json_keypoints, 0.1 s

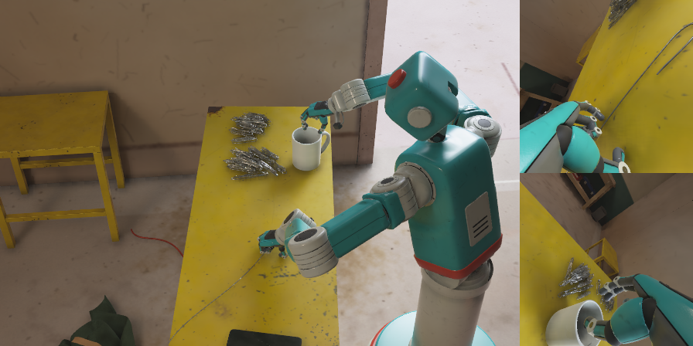R 466 13 685, 18 2 -98, 88 45 17, 28, tips 10 12 82, 15 50 83, 4 50 83, -7 27 44, -14 26 39. L 339 276 515, 0 -1 -100, -97 -24 0, 23, tips 10 -8 72, 10 -55 72, 4 -28 49, -6 -26 44, -14 -26 39. Camera -598 1127 1857, 57 -50 -65, -67 -74 -2
{"right": {"points": [444.3, 10.7, 803.1, 445.2, 2.2, 681.1, 487.2, 23.8, 689.3], "thumb": [9.9, 12.3, 82.2], "index": [15.3, 50.1, 82.7], "middle": [4.2, 50.0, 82.5], "ring": [-6.7, 26.5, 44.0], "little": [-14.4, 26.1, 39.1]}, "left": {"points": [338.9, 276.1, 635.3, 317.9, 270.2, 515.3, 360.1, 280.8, 515.2], "thumb": [9.7, -8.2, 71.7], "index": [10.0, -54.7, 72.0], "middle": [4.3, -28.5, 48.9], "ring": [-6.5, -26.0, 43.6], "little": [-14.3, -25.7, 39.2]}}

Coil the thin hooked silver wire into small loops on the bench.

{"right": {"points": [444.3, 10.9, 803.1, 442.1, 0.7, 680.4, 490.4, 25.6, 689.9], "thumb": [9.9, 0.1, 81.7], "index": [12.8, 62.3, 82.2], "middle": [3.2, 34.4, 69.0], "little": [-14.3, 26.1, 39.2]}, "left": {"points": [339.1, 276.5, 633.1, 316.2, 270.1, 513.1, 361.9, 281.7, 513.0], "thumb": [11.2, -5.6, 72.7], "index": [9.0, -56.4, 74.0], "middle": [4.3, -28.5, 49.0], "ring": [-6.6, -26.1, 42.9], "little": [-14.2, -25.8, 38.8]}}
